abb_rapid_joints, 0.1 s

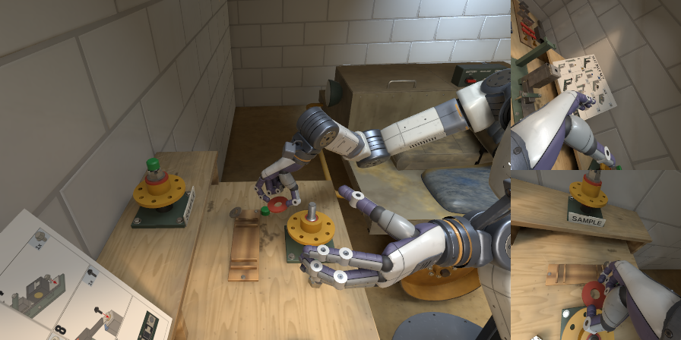R joints 53 15 -39 93 24 -106 73, 624 -91 145, -6 29 -96, 85 -49 -20, 30, tips 16 16 108, 16 77 108, 6 45 64, -10 43 57, -22 41 52. L joints 24 24 -15 137 -12 -71 134, 567 207 370, 85 -50 15, -52 -84 15, 96, tips 15 12 123, 21 -106 124, 4 -106 125, -13 -107 122, -28 -104 102. Torso joints 664. Base. Camera 647 511 658, 4 -83 -56, -100 -2 -4
T_ROB_R: MoveAbsJ [53.3,14.8,-38.5,93.3,24.4,-106.3,72.9], vmax, fine, tool0;
T_ROB_R: g_MoveTo 30.0;
T_ROB_R: Set_thumb [16.4,15.9,108.2];
T_ROB_R: Set_index [16.1,76.6,107.5];
T_ROB_R: Set_middle [6.2,45.0,64.2];
T_ROB_R: Set_ring [-10.4,43.0,57.0];
T_ROB_R: Set_little [-21.9,41.3,51.5];
T_ROB_L: MoveAbsJ [24.2,24.0,-15.2,137.3,-11.9,-70.9,133.9], vmax, fine, tool0;
T_ROB_L: g_MoveTo 96.0;
T_ROB_L: Set_thumb [15.0,12.0,123.1];
T_ROB_L: Set_index [21.1,-105.6,124.2];
T_ROB_L: Set_middle [4.0,-106.2,125.3];
T_ROB_L: Set_ring [-12.6,-106.9,121.5];
T_ROB_L: Set_little [-28.2,-104.4,102.2];
Set_torso [664.5];
Set_base [0.0,0.0,0.0];

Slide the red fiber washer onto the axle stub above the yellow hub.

T_ROB_R: MoveAbsJ [48.9,19.1,-37.5,108.4,25.6,-108.3,72.7], vmax, fine, tool0;
T_ROB_R: g_MoveTo 14.4;
T_ROB_R: Set_thumb [16.6,25.3,106.0];
T_ROB_R: Set_index [17.3,68.0,105.1];
T_ROB_R: Set_middle [6.2,44.9,64.6];
T_ROB_R: Set_ring [-10.2,43.0,57.2];
T_ROB_R: Set_little [-21.6,41.4,51.2];
T_ROB_L: MoveAbsJ [24.0,23.9,-15.4,137.3,-12.2,-70.8,133.9], vmax, fine, tool0;
Set_torso [665.7];
Set_base [-0.3,0.0,0.0];
